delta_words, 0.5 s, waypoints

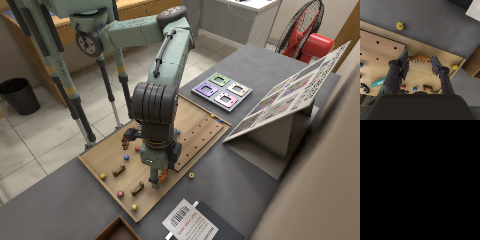R -33 475 258, 0 100 0, -38 0 -92, 55. Base. Camera 520, 2 72 69, 100 -3 0

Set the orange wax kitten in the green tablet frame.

R right 60 up 19 away 128 cw 31 close 8 B500500500
